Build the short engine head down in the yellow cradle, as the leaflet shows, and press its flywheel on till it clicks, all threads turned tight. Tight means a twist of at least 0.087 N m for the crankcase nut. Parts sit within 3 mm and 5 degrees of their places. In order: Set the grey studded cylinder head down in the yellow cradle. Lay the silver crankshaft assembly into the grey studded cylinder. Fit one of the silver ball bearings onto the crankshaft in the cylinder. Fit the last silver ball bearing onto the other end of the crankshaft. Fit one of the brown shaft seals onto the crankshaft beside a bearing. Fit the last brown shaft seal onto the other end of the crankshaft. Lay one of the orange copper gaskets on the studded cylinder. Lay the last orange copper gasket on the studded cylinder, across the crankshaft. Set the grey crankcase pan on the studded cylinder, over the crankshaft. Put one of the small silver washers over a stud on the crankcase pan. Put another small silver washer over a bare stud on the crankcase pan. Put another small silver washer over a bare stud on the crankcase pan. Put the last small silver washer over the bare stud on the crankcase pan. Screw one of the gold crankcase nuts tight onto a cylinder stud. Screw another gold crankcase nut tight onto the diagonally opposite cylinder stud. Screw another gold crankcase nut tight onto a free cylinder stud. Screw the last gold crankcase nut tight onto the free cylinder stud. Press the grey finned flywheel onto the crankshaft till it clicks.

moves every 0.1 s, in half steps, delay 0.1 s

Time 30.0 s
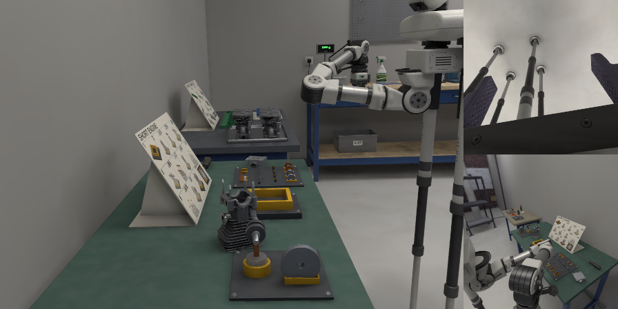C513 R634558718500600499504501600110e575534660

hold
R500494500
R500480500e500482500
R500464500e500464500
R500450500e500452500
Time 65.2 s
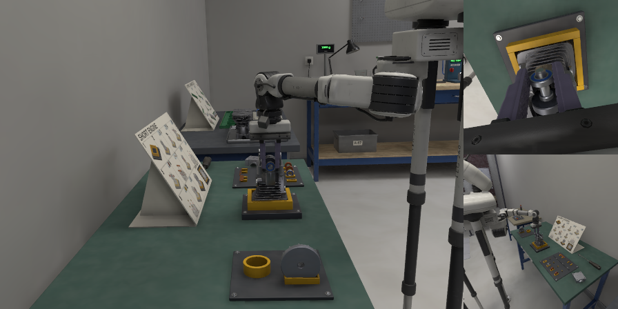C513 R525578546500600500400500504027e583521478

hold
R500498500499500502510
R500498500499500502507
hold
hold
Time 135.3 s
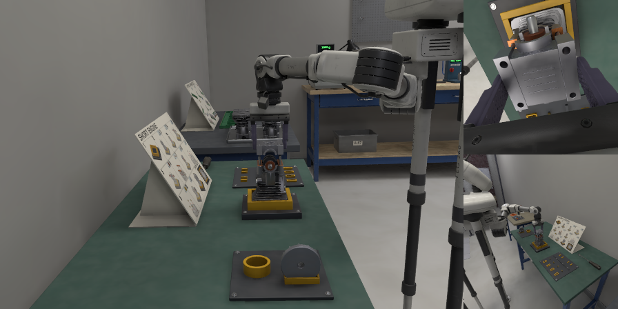C513 R526568558499600501400499504076e577509483

R500538500
R500534500
R500522500
R500510500
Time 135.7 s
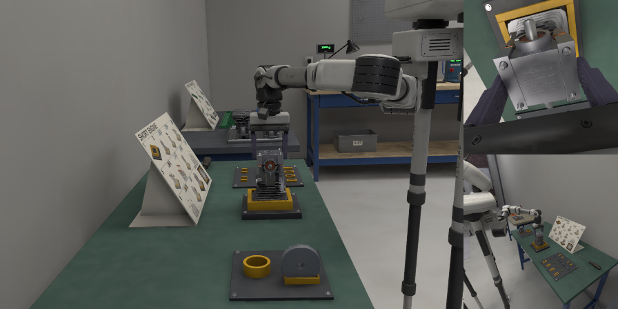C513 R525575558499600501400499504076e576513483

hold
hold
R501506498502500501513
hold
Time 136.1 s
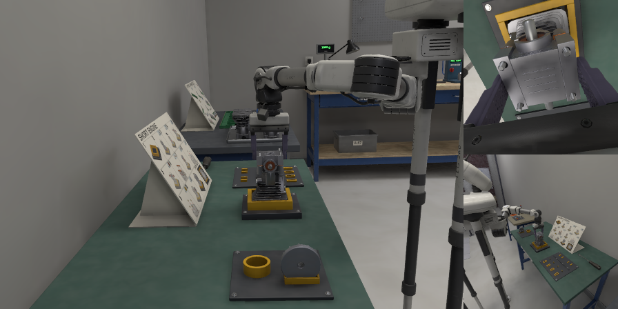C513 R525575559500600501400500504076e576513483

hold
hold
R500492500
R502480501
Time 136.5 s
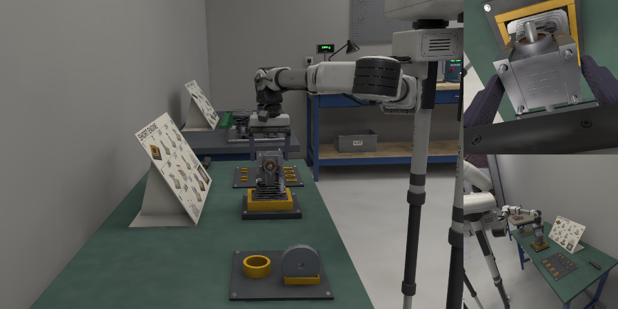C513 R526575558499600501400499504089e576513482

R499460504500502500500
R499436512500508500500
R498438538499524502460
R497466575497550501460
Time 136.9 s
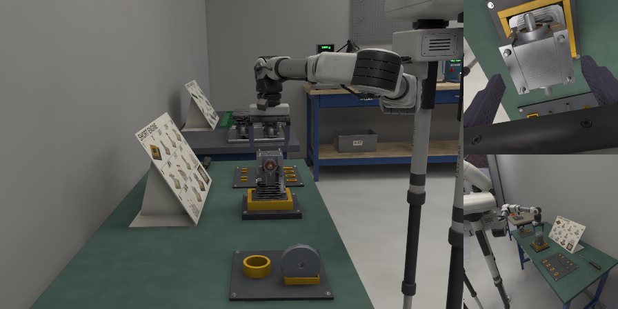C513 R526565561499600501401498511089e575509485

R494498605498568499460
R492518614498574499460
R493534609500570500460
R496552601499566502470
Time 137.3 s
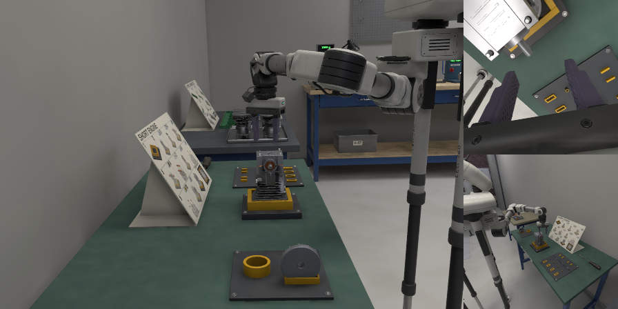C513 R524566580500600501414499552048e561509494

R495564596500562500500
R494568593500562500500
R494568593500560500500
R497568593502560501500
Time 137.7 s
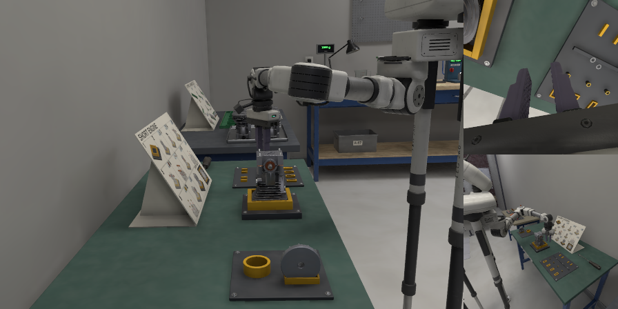C513 R523578600500600500445500584024e546516510

R497568593502560501500
R495568591500560500500
R494570586499556502500
R496570573501546503500
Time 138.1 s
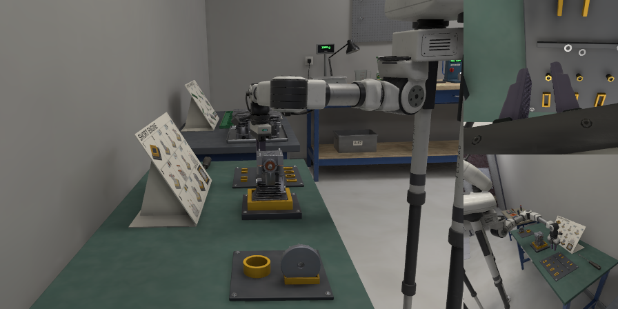C513 R522593618501600500484500599024e535524527

R496562548502532501500
R496546524502516501500
R498528506
hold
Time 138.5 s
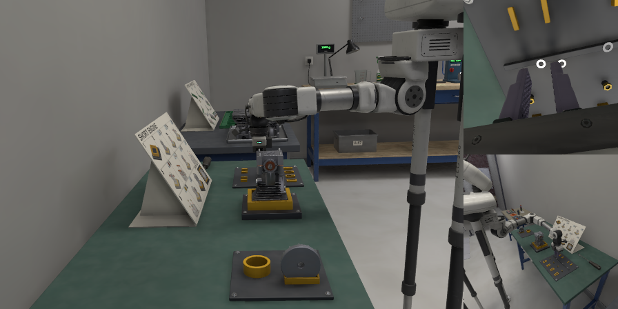C513 R522604627500600500504500600024e531531538

R500502500500500500500
hold
hold
R500512500500500500497
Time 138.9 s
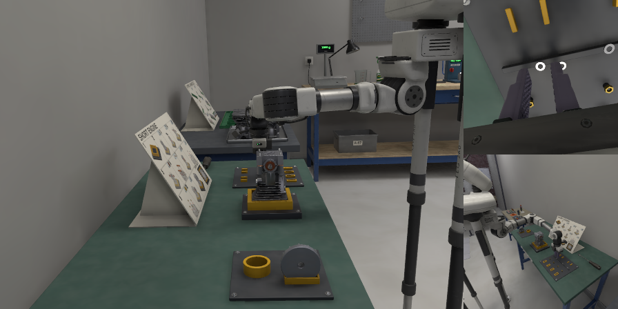C513 R522605627500600500504500600024e531532538

R500522500
R500528500
R500524500
hold
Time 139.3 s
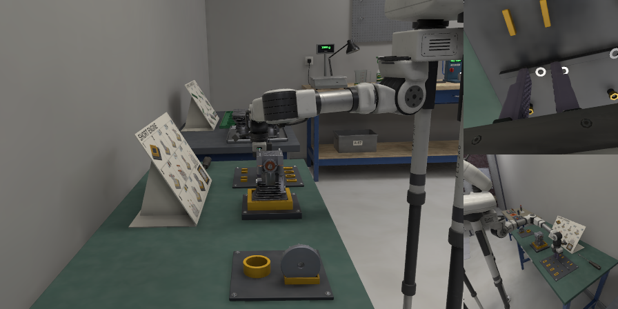C513 R521609627500600500504500600021e531533538

R500504500500500500497
hold
R500504500500500500497
hold
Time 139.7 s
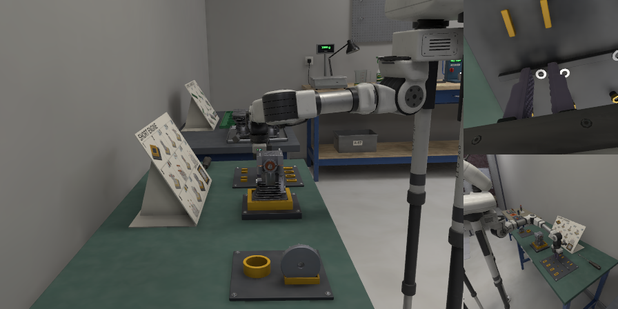C513 R522610627500600500504500600016e531534539

R502504501501500498497
Re501512498
R502504501500500500497
hold
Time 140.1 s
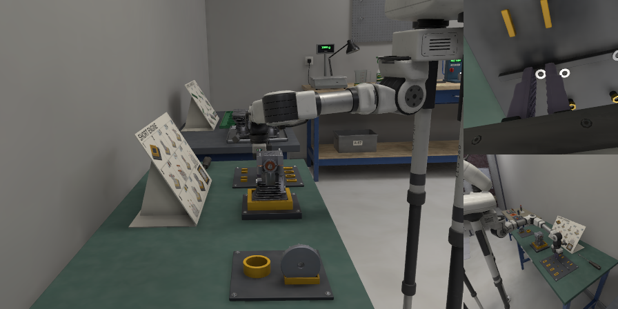C513 R522610627500600500504500600012e531535538

hold
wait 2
R500490500
R499476497
R499450480
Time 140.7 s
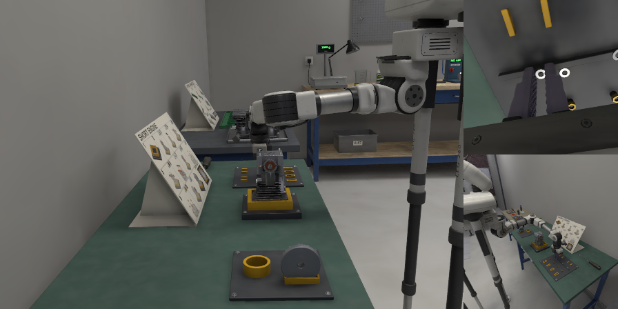C513 R522609627500600500504500600012e531535538

R499434458
R495428433
R494430416
R494432406
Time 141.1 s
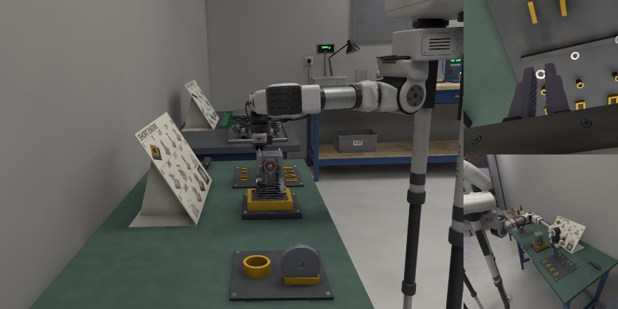C513 R521596617499600500504500600012e536526526

R497430406
R495432405
R496432407
R494432406e556476429
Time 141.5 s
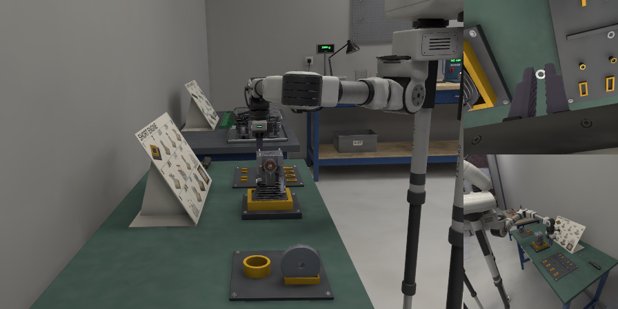C513 R520582598499600501504499600012e546518509

R494432406
R495432405
R496436407
R496450410
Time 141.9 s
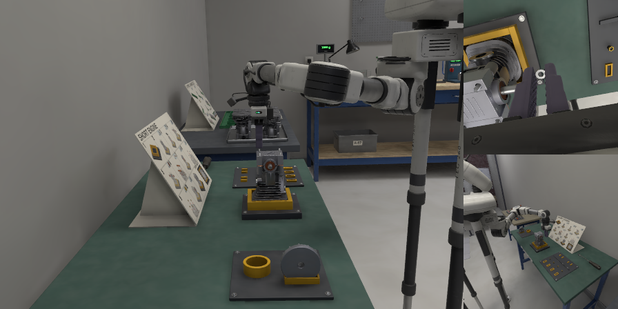C513 R519569581499600501504499600012e555515498

R495470419
R496496446498500499500
R499516477
R499518497
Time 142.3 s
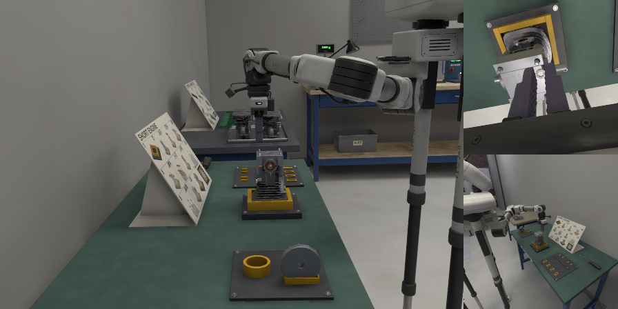C513 R519563566500600501504499600012e566514489

R500510500
hold
hold
hold
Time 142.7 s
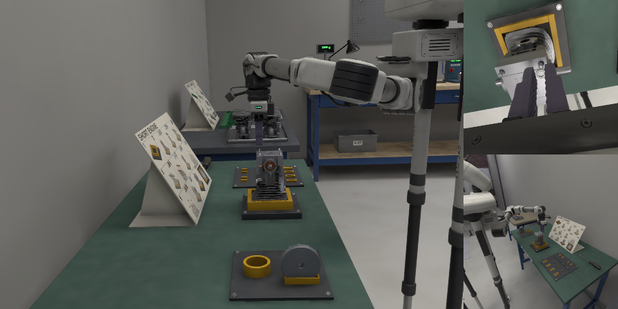C513 R519565565500600500504500600012e566515489

R497506501
R497512501
R498516499
R500516500
R500514500
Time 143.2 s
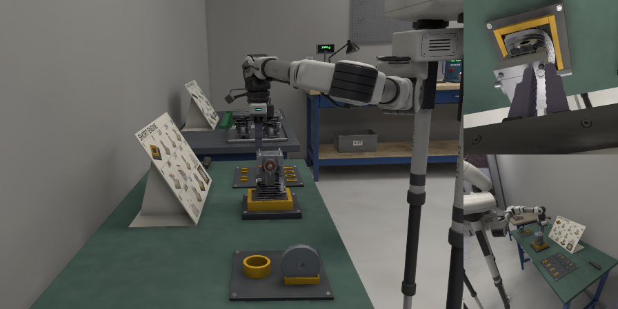C513 R518567565500600500504500600012e566516489

R500512500
R500512500
R500510500
hold
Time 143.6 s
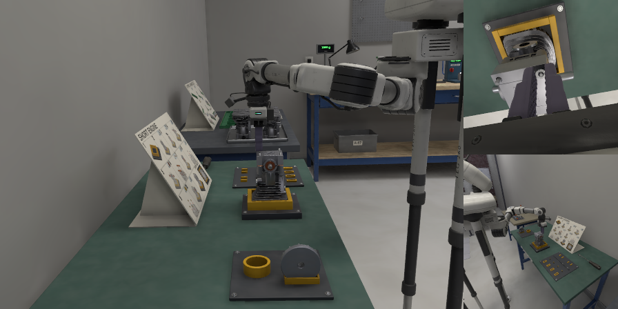C513 R518570565500600500504500600012e566517488

R498502499
hold
hold
R500500500
hold
R500500500500498500507
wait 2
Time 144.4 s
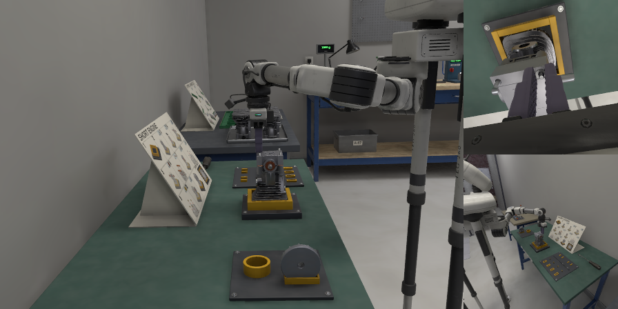C513 R518570565500600500504500600012e566517488

hold
hold
hold
R500494500
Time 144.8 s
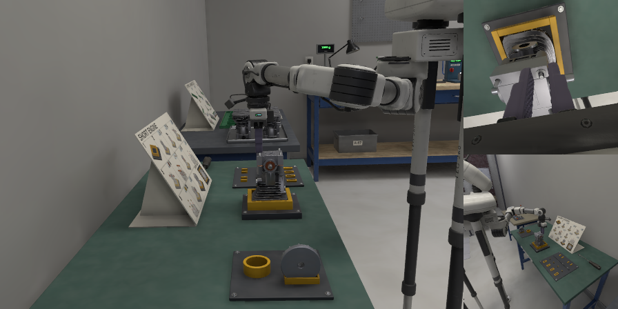C513 R518570565500600500503500600019e566517488

R500482500
R502468508500500500506
R502454521
R504470547
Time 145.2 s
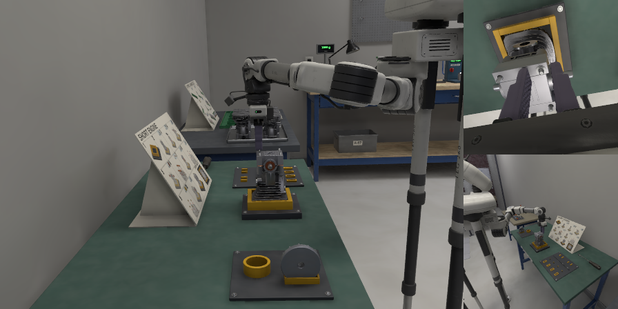C513 R518567565500600500503500600025e566516489

R507506575
R509540593
R507554599
R508556598
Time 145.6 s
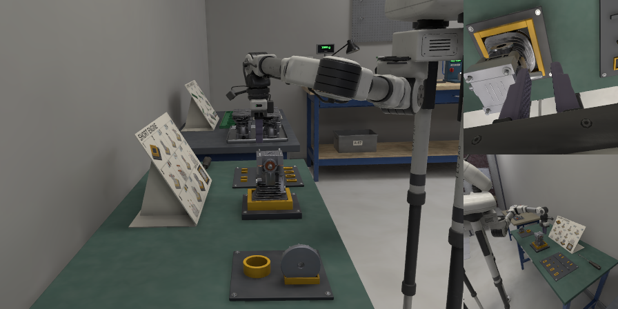C513 R519567579500600500503500600025e557514497

R509556596
R509556596
R509558596
R509558596
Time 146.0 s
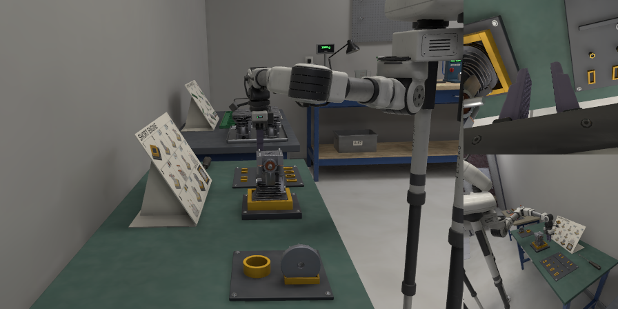C513 R521580601500600500503500600025e541518515

R509556596
R508556595
R508556595
R508558588
